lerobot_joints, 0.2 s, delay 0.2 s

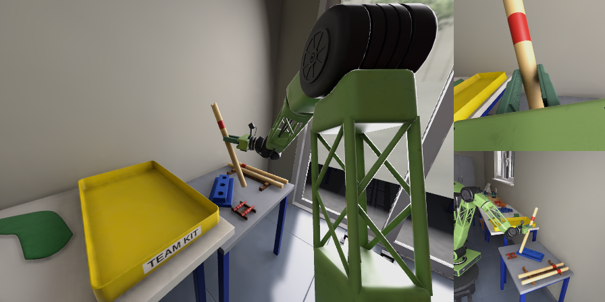R joints 2 17 115 111 75 44, 792 198 342, 45 89 8, 89 -45 1, 29. Torso joints 190. Base. Head 0 19. Camera 33 194 533, 94 -1 -33, -1 -100 0
{"j1.pos": 1.5, "j2.pos": 17.3, "j3.pos": 114.5, "j4.pos": 110.9, "j5.pos": 74.6, "j6.pos": 43.7, "grip.pos": 28, "t1.pos": 189.8, "forward.pos": 0.0, "left.pos": 0.0, "turn_left.pos": 0.0, "pan.pos": -0.4, "tilt.pos": 19.3}

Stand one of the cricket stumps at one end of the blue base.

{"j1.pos": -0.6, "j2.pos": 18.8, "j3.pos": 118.7, "j4.pos": 118.3, "j5.pos": 91.2, "j6.pos": 39.5, "grip.pos": 0, "t1.pos": 189.8, "forward.pos": 0.0, "left.pos": 0.1, "turn_left.pos": 0.0, "pan.pos": -0.4, "tilt.pos": 19.3}
